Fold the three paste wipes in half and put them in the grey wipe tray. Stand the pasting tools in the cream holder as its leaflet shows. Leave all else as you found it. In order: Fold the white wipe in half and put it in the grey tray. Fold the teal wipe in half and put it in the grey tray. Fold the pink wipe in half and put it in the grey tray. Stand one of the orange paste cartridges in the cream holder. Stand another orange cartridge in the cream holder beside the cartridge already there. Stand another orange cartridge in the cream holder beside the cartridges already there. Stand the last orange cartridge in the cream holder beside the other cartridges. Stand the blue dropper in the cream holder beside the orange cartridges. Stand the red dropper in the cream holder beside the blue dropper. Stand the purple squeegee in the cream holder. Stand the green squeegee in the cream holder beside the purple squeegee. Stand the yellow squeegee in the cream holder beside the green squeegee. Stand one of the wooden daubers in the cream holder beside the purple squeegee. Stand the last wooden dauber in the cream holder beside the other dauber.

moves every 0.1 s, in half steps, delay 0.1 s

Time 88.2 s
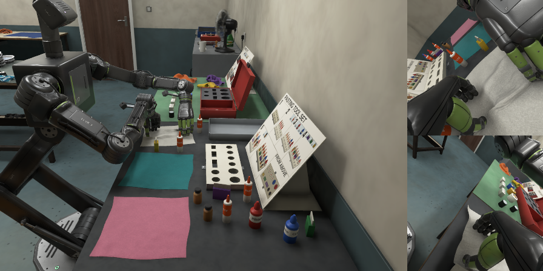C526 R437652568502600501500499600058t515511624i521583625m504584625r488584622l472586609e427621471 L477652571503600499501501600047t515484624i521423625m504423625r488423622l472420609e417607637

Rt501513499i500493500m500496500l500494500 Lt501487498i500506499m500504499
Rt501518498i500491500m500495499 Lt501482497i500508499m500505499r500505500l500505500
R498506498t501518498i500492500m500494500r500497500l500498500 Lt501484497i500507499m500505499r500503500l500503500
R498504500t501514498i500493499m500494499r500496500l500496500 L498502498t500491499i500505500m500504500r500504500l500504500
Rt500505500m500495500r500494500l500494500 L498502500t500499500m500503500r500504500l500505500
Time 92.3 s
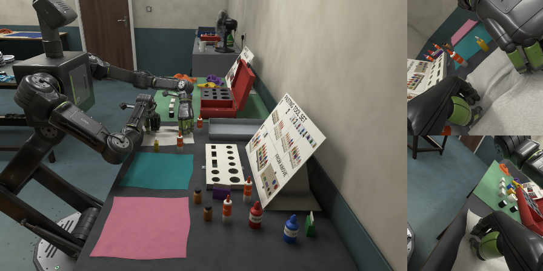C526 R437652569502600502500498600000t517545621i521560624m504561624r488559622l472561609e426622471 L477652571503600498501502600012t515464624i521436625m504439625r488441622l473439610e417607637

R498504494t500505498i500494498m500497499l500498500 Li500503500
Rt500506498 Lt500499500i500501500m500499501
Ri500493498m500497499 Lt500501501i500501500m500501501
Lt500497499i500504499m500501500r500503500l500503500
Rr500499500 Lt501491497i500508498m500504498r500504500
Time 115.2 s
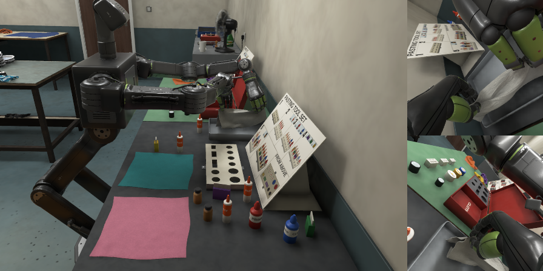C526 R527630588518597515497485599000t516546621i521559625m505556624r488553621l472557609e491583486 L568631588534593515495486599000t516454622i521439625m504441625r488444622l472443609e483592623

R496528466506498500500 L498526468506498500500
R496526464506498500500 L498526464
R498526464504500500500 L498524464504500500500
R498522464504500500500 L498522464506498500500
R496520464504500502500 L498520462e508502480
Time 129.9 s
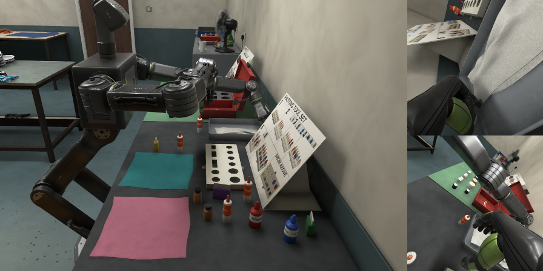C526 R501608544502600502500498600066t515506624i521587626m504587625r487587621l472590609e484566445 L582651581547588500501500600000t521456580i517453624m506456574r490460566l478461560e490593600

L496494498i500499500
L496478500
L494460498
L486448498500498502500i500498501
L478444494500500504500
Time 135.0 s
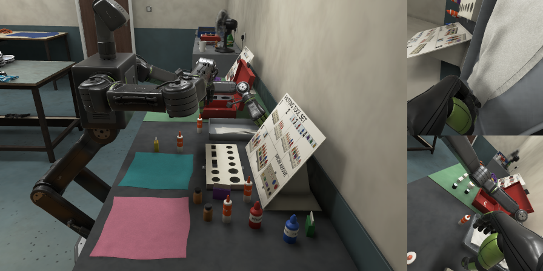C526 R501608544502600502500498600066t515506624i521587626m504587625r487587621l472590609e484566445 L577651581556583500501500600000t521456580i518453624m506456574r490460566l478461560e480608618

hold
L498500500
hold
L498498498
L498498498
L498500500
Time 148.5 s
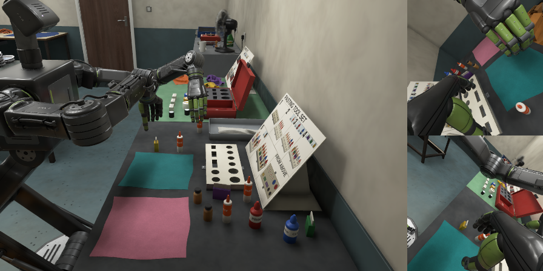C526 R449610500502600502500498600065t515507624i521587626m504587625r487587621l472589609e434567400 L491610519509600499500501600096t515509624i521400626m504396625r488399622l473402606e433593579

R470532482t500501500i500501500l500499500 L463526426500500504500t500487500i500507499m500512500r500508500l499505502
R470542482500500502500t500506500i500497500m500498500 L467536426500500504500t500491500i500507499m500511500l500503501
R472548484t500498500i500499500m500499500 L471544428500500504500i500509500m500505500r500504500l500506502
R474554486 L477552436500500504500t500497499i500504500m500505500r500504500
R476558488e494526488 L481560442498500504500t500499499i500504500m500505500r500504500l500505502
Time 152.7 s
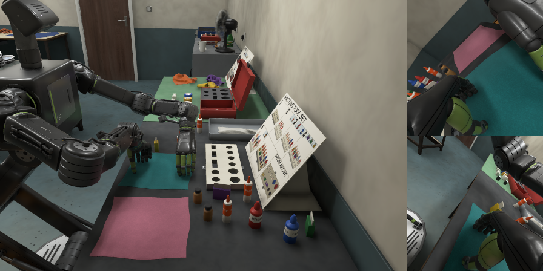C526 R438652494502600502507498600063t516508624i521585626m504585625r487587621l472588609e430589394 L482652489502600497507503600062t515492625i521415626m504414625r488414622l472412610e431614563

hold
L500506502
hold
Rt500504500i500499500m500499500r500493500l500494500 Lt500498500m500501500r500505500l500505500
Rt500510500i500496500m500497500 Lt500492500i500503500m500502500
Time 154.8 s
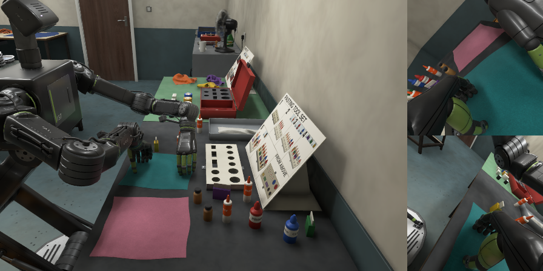C526 R439652493502600501507499600059t515510624i521583626m504583625r487584621l472586609e430589394 L482652489502600498506502600060t515492624i521417625m504417625r488418622l472416609e431614563

Rt500499500 Li500499500
R498506500t500501501r500495500l500495500 L498504500t500497500i500501500m500501500r500505500l500504500
Rt501509500i500497499m500498499r500494500l500494500 Lt500490500i500504500m500502500r500506500l500506500
Rt501516499i500493499m500496499 L498506500t500484499i500507499m500504499
R498504500t501520498i500491499m500495499 Lt501480498i500509499m500505499l500502500
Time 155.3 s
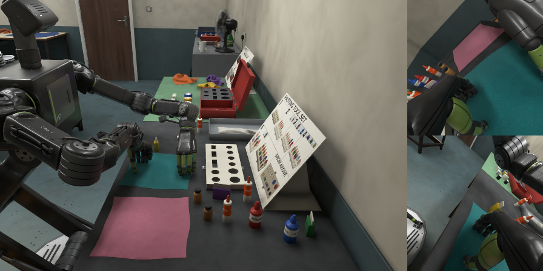C526 R439652493502600501507499600057t515510624i521581625m504582625r487579621l472581609e430589394 L482652489502600498506502600059t515492624i521418625m504418625r488421622l473419609e431614563

Rt502520498i500492500m500495500r500498500l500498500 Lt501480498i500508499m500505499r500502500l500502500
Rt502518498i500493500m500495500r500496500l500496500 Lt501481498i500507500m500505500r500504500l500504500
Rt501512498i500493499m500495500r500494500l500494500 L496504496i500506500m500505500r500506500l500505500
R498504498t500504500m500495500r500493500l500493500 Lt500490499m500504500r500506500l500506500
Rt500499501i500496500 Lt500499500i500503500m500503500r500505500l500505500
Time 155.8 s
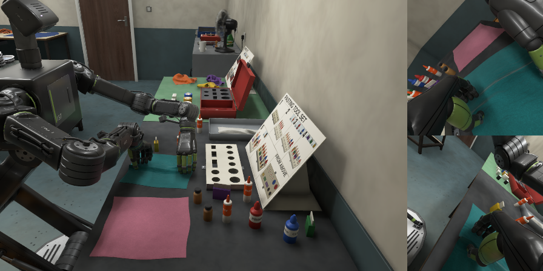C526 R439652494502600502507498600027t516532622i521573625m504573624r487572621l472574609e430589394 L482652489502600498506502600028t516471623i521428625m504426624r488427622l472425609e431614563

Rt499495501i500497500m500499500r500499500l500499500 Lt500504501i500501500m500501500r500501500l500501500
R498504498t499491502i500500501m500501501r500503500l500503500 Lt499508502i500498501m500498501r500497500l500497500
R498506498t499489502i500501500m500503501r500505500l500505500 Lt499510502i500496501m500497501r500495500l500495500
Rt499489502 L498506502t499511502
Rt499488501 Lt499511501i501496500
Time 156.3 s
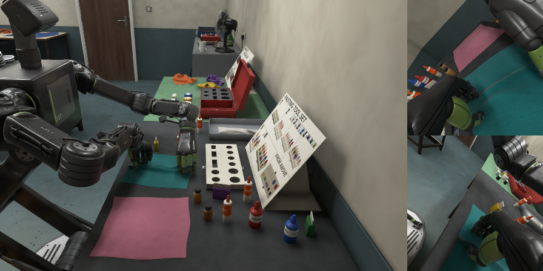C526 R439652494502600502507498600030t515529623i521573625m504573625r487574621l472575609e430589394 L482652489502600497506502600032t515474624i520428625m504425625r488426622l472424610e431614563

Rt499486501i500502500 Lt500512501i501496500
Rt499485502 Lt500513501
Rt500493501i500501500m500501500r500495500l500495500 L498506504t499511501i500500501m500502500r500502499l500502500
Rt500503500i500497500m500499500r500494500 Lt500505501i500499500m500501500r500506499l500505500
Rt501510499i500494500m500497500l501495500 Lt500496500i500503500m500502500
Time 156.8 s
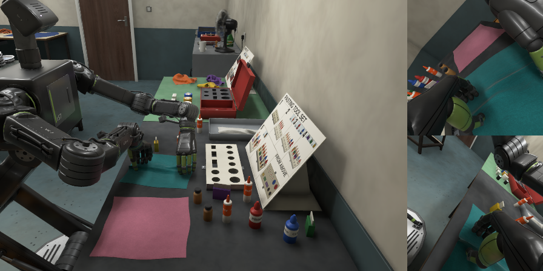C526 R439652494502600501507498600035t515525623i521574625m504573625r487572621l472574609e430589394 L482652489502600498506502600038t515478624i521425626m504426625r488426622l472424609e431614563

R498504498t501514497i500491499m500496499 Lt501488498i500506499m500502499
Rt501514497m500496499 Lt501485497i500509499m500503499
R498506498t501510497i499490498m500496499r500498500l500498500 Lt501484496i500509498m500504499l500502500
Rt500505499m500497500r500497500l500497500 Lt501490498i499510499m500504500r500502500l500503500
Ri500491499m500497500r500497500l500497500 Li499510499m500504500r500503500l500503500
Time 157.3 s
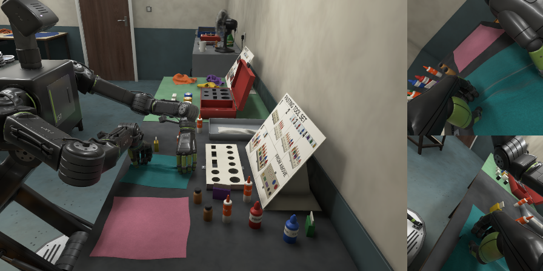C526 R439652494502600502507498600014t516540620i521569625m504567624r487567621l473569609e430589394 L482652489502600497506503600017t516462621i521428625m504431624r488431621l472429610e431614563

Rt500503500i500492499m500497500r500497500l500497500 Lt500497500i500509499r500503500l500503500
R498506498i500492499m500497500 Lt500496499i500510498m500504499r500504500l500504500
Rt500503500i500491499m500497500r500497500l500497500 Li500510498
Rt500503499i500491498m500497500 L498506504t500497499r500503500l501503500
Rt500503499i500491498m500497500r500497500l500497500 Lt500497499m500502500r500502500
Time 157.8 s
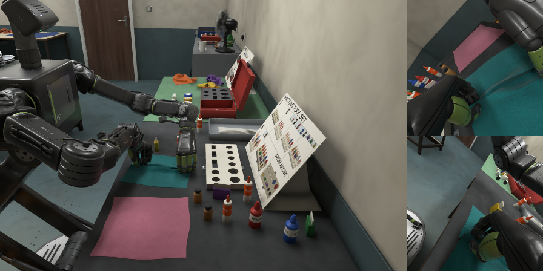C526 R439652494502600502507498600006t516544620i521566625m504563624r487563621l473565609e430589394 L482652489502600497506503600007t517457620i521435624m504435624r488436621l472434610e431614563

Rt500503500i500491498m500497500r500497500l500497500 L498508504t500498500i500507499l500502500
Rt500503500 Lm500502500r500501500
Ri500491498r500498500 L498506504t500499500m500502500r500502500l500502500
Rt500503499i499491498m500498500r500498500l500498500 Lt500498500i500508498m500502500r500503500l500502500
Rr500498500 Lm500502500
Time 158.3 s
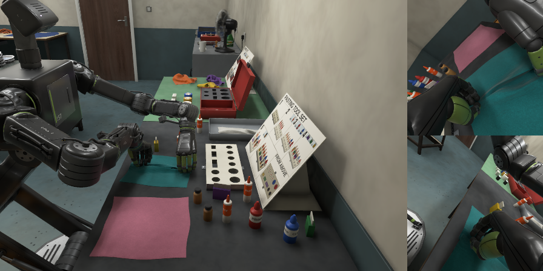C526 R439652494502600502507498600000t516547620i521563625m504560624r487560621l472562609e430589394 L482652489502600497506503600003t517455620i521436625m504438624r488438621l472437610e431614563

Ri500492498r500498500l500498500 Lt500498500l500502500
Ri500492498m500498499l500498500 Lt500498499i500507498m500502500r500501500
Rt500502499r500499500 Lt500498499r500502500l500502500
Rt500502500r500499500 L498508504
R498508496 Li499507498m500501500
Rr500499500l500499500 Lt500499500
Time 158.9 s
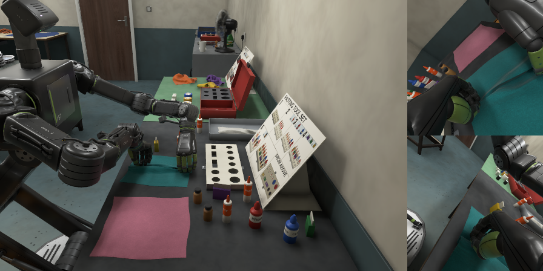C526 R439652494502600502507498600000t516549620i521560624m504557623r488557621l472558609e430589394 L482652488502600497506503600000t517452619i521439624m504441624r488442621l472440610e431614563

Rt500502499i500492498m500499500r500499500
L500506506
Rr500499500 Lt500498500i500507499m500501500
Rm500499500l500499500 Ll500501500
R498498500500500500500t499491505i500502501m500499502r500496500l500494500 L498498500500500500500r500501500
Rr500496500 Lt500498500i500508498m500502500r500502500l500502500
Rt499494504m500498502r500496500l500494500 Lt500497499
Rt500501501m500496500r500495500l501496500 Lm500502500r500502500l501502500
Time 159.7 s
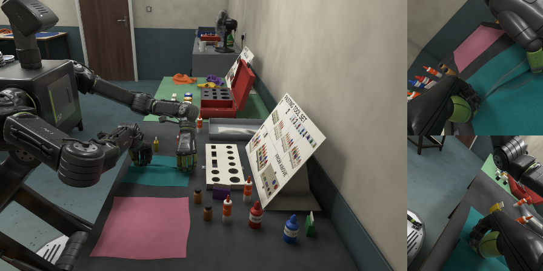C526 R439652494502600503507497600000t515543623i521560625m504556625r487552621l472552610e430589394 L482652488502600497506503600000t516452620i521443624m504443624r488443621l472441610e431614563

Rt500503501i500502500m500495500 Lt500496498i500506498
Rm500494499r500496500 Lr500502500
Rt500504500m500494500r500498500 Lt501495498m500501499l500501500
Ri500499500m500499499r500503500l500501500
Rt501509497i500494499m500497498r500502500l500502500
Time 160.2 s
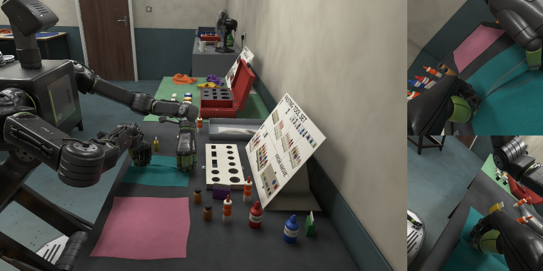C526 R439652494502600502507497600000t515545625i521562625m504550626r487547622l473549610e430589394 L482652488502600497507503600000t515452620i521443624m504444624r488446621l473443610e431614563

Rt501515494i499491498m500495497 Lm500501500
Rt501519492i499490497m500494497
Rm500494498
Rt501515494r500499500l500499500
Rm501495498
Rm501495498
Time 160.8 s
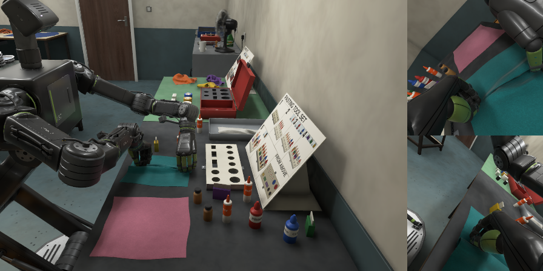C526 R439652494502600502507497600000t515550624i521558625m504548625r487548622l473550610e430589394 L482652488502600497507503600000t515452620i521443624m504445624r488446621l473444610e431614563

R500498500
R498494500 L498494500
R498488500 L498492500
R498484502i500491497 L500488500
R498482502 L498486502
R498482500 L498484502
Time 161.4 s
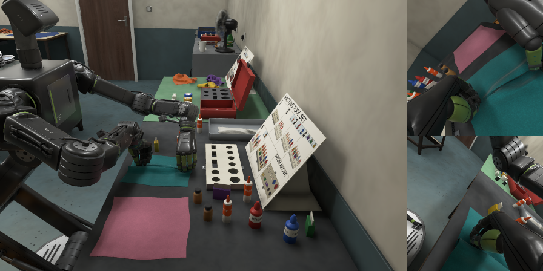C526 R439650494502600502507497600000t516550624i521559625m504548625r487548622l473550610e430588394 L482651488502600497507503600000t515451620i521444624m504445624r488446621l473444610e431614563

R498482498t500500499i499497499m500501499r500503500l500503500 L498482500i499506498
R498482498t499495500i499499500m500502500 L500482500t500511504i500498501m500498501l500502500
Rt499495500i499500500m500502500r500502500 L498486500t500507504i500502501m500502501r500504500l500506500
R498494500t499499499i500498500m500501500 Lm500502502
Lt500500502i500504501m500503501r500502500l500501499
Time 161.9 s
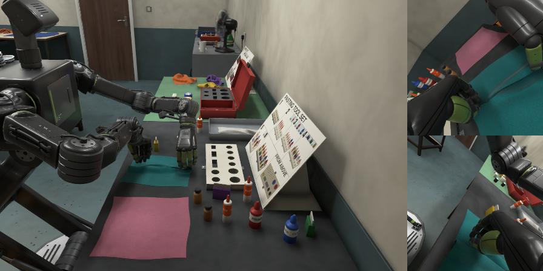C526 R439646493502600502507497600000t516547623i521559625m504548625r487551621l473553610e430586393 L482647488502600497507503600000t515458623i521443625m504444624r488447621l472446610e432612563

Lt500498500i500505500m500504500
Rt499492502i500503500m500508502r500507501l498506501 Lt500497499i499503499m500502499l500498500
Rt498477503i500514501m500517503r500516501l498514502 Lt501489496i499506497m500504498
Rt499468501i500522500m499527501r500525501l500526500 Lt501488495i499506497
Rt500473500i500519500m500526500r500525499l501524499 Lt501496499i500502499m500501500
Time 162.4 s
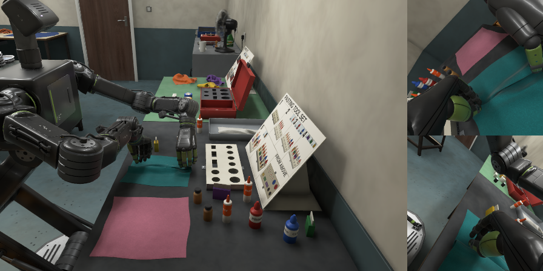C526 R439646493502600502507498600006t515539625i521563626m504556626r487558622l471559611e430586393 L482647489502600497507503600000t515457624i521447625m504448625r488449621l472447609e432612563

Ri500511499m500517499
Rl501507499 Li500503499
Rl501503499
hold
hold
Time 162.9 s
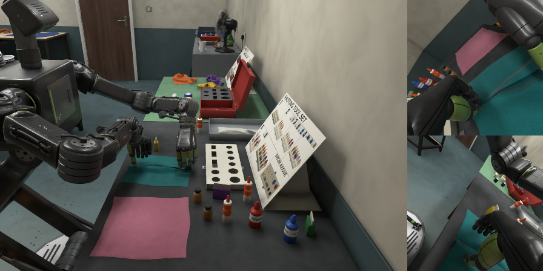C526 R439646493502600502507498600056t515512625i521582625m504582626r487583621l473584609e430586393 L482647489502600497507503600000t515457624i521446625m504448625r488449621l472447609e432612563

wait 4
R498502500t500502500i500499500m500499500r500496500l500496500 L498498498t501498499i500502499m500500499
R498504500t500507499i500496500m500498499r500494500l500494500 L498498496502500500500t501501500i500500499m500498500r499497500l500497500
R498506500t500505500i500490500m500494500 L498500496t500515500i500488500m500490500r500488500l498487500
R498506500t500505500i500490500m500489500r500495500l500495500 L496502496502500500500t500508500i500495500m500493500r500492500l500494500
R498508502t500504500i500495500m500495500r500495500l500495500 L496504498t500517500i500485500m500485500r500484500l500487500
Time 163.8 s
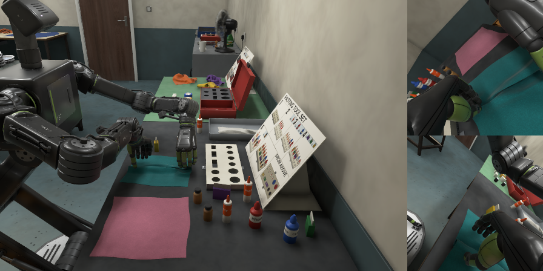C526 R439647493502600502507498600045t515517624i521575625m504578625r487577621l473579609e430587393 L482648488502600498507502600007t515464624i521441625m504443625r487442621l471440609e432612562

R498508502i500497500m500495500r500495500l500495500 L498506498i500490500m500488500l501490500
R498508500t500504500r500496500 L498506500
R498506500t500504500l500498500 L498506500l501495500
R498506500t500504500i500497500r500494500l500494500 L498506502
Rt500501500i500499500r500499500l500499500 L498504502
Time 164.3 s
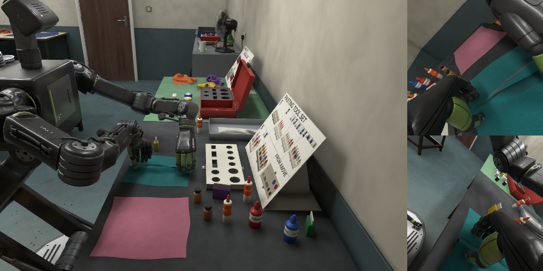C526 R439649493502600502507497600034t515522624i521571625m504571625r487571621l473573609e430588394 L482649487502600498507502600032t515476624i521429625m504429625r487429621l472428609e432613562

Rr500501500l500501500
Ri500501500 L498498500
hold
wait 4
R498500500i500501500l500501500 L498500500
R498504500 L498502500
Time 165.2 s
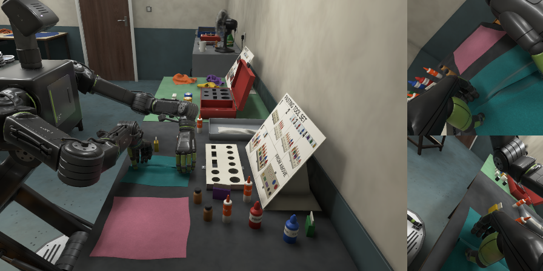C526 R439650493502600502507497600033t515523624i521570625m504571625r487571621l472573609e430589394 L482650487502600498507502600033t515477624i521429625m504429625r487429621l473427610e432613562

R498506500 L498504500
R498504502
R498504502 L498502502
R498504500 L498504502
R498504500 L500504502
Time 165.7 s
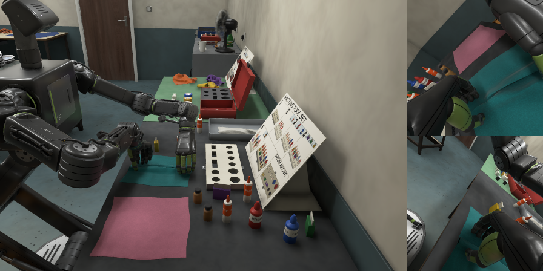C526 R439651494502600502507497600033t515523624i521571625m504571625r487571621l472573609e430590394 L481652487502600498507502600033t515477624i521429625m504429625r487429621l473427610e431614562

R498506500 L500504500
L498504500
Rt499500500 L498506500
R500504500t500497500i500502500m500502500r500503500l500502500 L498506500500502500500t500503500i500498500m500498500r500498500l500497500
hold
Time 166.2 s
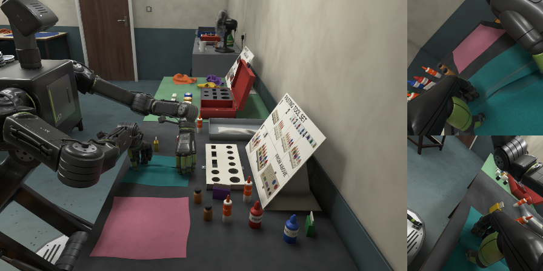C526 R439652494502600502507498600034t515523624i521571625m504571626r487571621l472574609e430590394 L482652487502600498507501600034t515478624i521429625m504429625r487428621l473426610e431614561

Rt499496501 L498504502t499503501
Rt499496501 Lt499503501i500498500
Rt499493501i500502500m500503500r500502500l500503500 Lt499506501i499495500m500497500r500497500l500498500
Lt499507501i500497501
Rt498492500i500502500l500502500 L500504502i500498500
Rt498492500 Lt500508500
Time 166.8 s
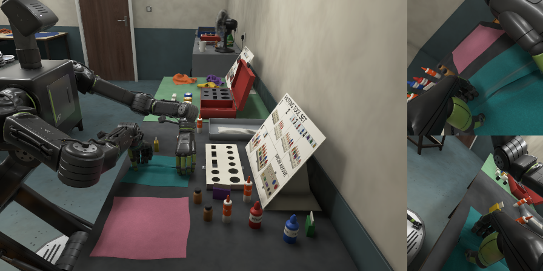C526 R439652494502600502507498600038t516522624i521574625m504575626r487575622l472577609e430590394 L481652487502600498507501600039t515478624i521425625m504425625r487425621l473423610e431614561

R498504498t498489500i500503500m500502500r500503500l500502500 Lt499510500i500498499m500498500r500498500l500497500
Rt498488501 Lt499511500i500498500
Rt498488501 Lt499511500
R498504498
Rt499487500i500502500m500503500r500502500l500503500 Lt500511500i500498500m500497500r500497500l500498500
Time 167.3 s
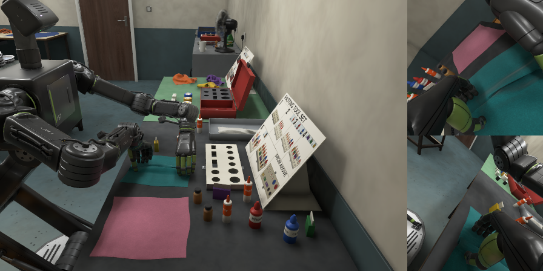C526 R439651494502600502507497600046t515517624i521577625m504577626r487578621l472580609e430590394 L482652487502600498507502600047t515485624i521423625m504423625r487423621l473420610e432614561

Rt499487500 L498506504t500510500
R498506496
hold
Rt500488499i500503500m500502500r500503500l500502500 Lt500511500i500497500m500498500r500498500l500497500
Rt500487499
Lt501511500i500497500
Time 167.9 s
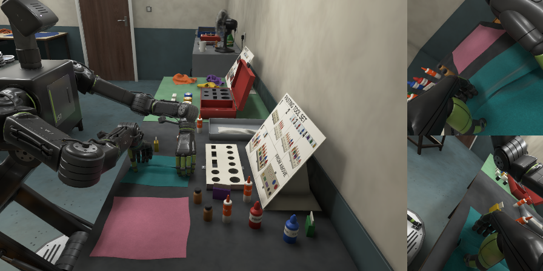C526 R439652494502600502507497600053t514512624i521580625m504580626r487580621l472583609e430590394 L482652487502600498508502600052t514487624i521420625m504420625r487419621l472417610e431614561

L500504506t501509500i500499500
Rt500489500i500502500m500503500r500502500l500502500 Lt501511500i500498500m500497500r500497500l500498500
Rt500490500
Rt501488500i500504500m500504500r500504500l501503500 L498504504t501512500i500496500m500496500r500496500l500497500
Rt501489499l501503500
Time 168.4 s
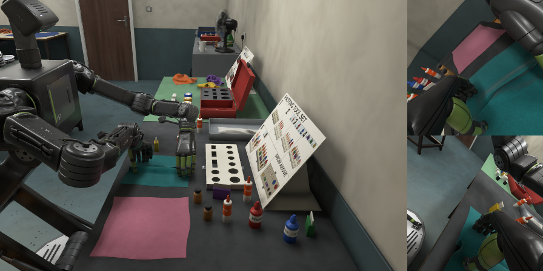C526 R439652494502600502507498600062t514507624i521583625m504584626r487584621l472586609e430590394 L482652487502600498508501600061t515493624i521417625m504416625r487416621l472413610e432614561

Rt501487499i500504500m500504500r500504500l500503500 L498506504t501511499i500496500m500496500r500496500l500497499
Rl500502499
Rt501489498i500504500m501504500r500504500l500503499 Lt501510499i500496500m500496500r500496500l500496499
Lt501508499
Rt501490498i500504500m500504500r500504500l499506498 Lt501509498i500496500m500496500r500496500l500494498
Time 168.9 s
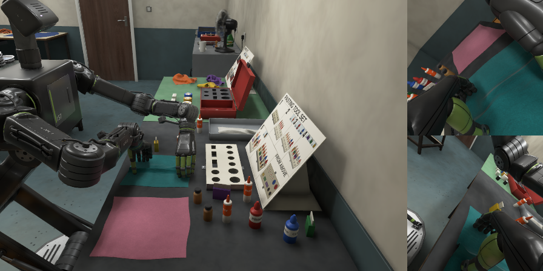C526 R439652494502600502507498600077t515498624i522589626m504589625r487590622l473590609e430590394 L482652487502600499508501600075t515501624i521411625m504411625r487410621l472410609e432614561

Rt500495499m500504500 Lt501508498i500496500
Rt500499500m500504500l500502499 Lt501506499m500496500
Rt500502501m500504500 Lt500498501i500497500m500497501
R498504500t500508502i499499500m500499500r500493500l500494502 Lt499492502m500497501
Rt500514502i499496500m500498500 Lt499494501i499500500m500500501r500503500l500503501
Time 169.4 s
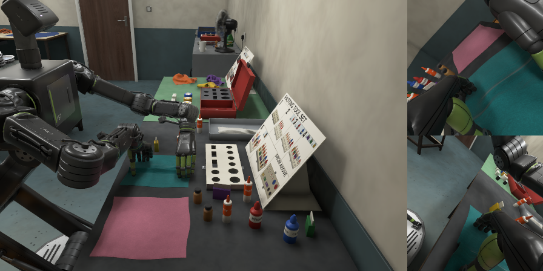C526 R439652494503600503507497600086t516491623i522592626m504591625r487593622l472594607e429590394 L482652487502600498507502600085t516508623i521408625m504408625r487407621l472405607e431614561

Rt500519502i500494500m500496500 Lt499489502i500505500m500502500r500507500l500506502
R498504502t500519502i500494500m500495500 Lt500484502i500509501m500504500
Rt500515501r500498500l501498500 Lt500480502i500509501m500505500l500503501
Rt500512501i500498500r500497500l501497500 Lt500483501i500506500l500502500
Rt500509501m500498500l500497500 Lt500489501i500503500r500501500
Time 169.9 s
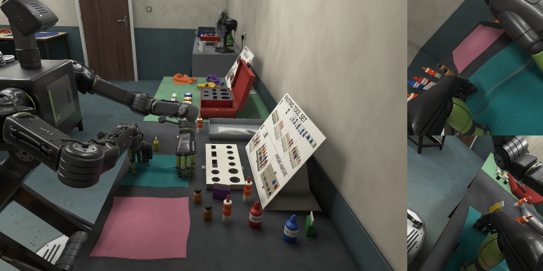C526 R439652493502600502507498600074t515498624i521586625m504588625r487586622l472588609e430590394 L482652487502600498507501600073t515500625i521412626m504411625r487414621l472411609e431614561

R498504502t500507501r500498500l500498500 Lt500494500r500502500l500502500
Ri500501500 Lt500496500r500503500l500502500
Rt500507500 L498506498500500500500i500500499r500501500l500501500
Rt500506500i500502500m500501500r500503500l500503500 Lt500498500i500498500m500498500r500497500l500497500
Rt500506501i500497500m500499500r500498500l500498500 L498504500t500499500i500500499m500501500r501500500l500499500
R498504502500500500500t500513501i500493500m500496500 Lt500492500i500504500m500503500r500504500l500504500
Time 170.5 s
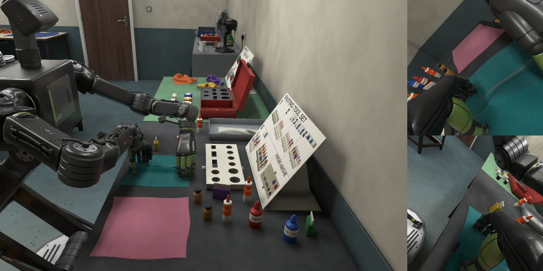C526 R439652493502600502507498600074t515499624i521586625m504587625r487584622l473586609e430590394 L482652487502600499507501600069t515498625i521415625m504413625r487415621l472412609e432614561

Rt501520501i500490500m500494500 Lt500486500i500507500m500505500
Rt501521501i500491500 Lt500487500i500506500l500503500
Rt501520500i500492499m500495500r500497500l500498500 L498506500t501484500i500508500m500506500r500503500l500503500
Ri500494499m500496500r500496500l500497500 Lt501489500i500506500r500504500l500504500
R496504502t501518498i500495499m500496499r500496500l500496500 Lt501492500m500504500r500505500l500504500
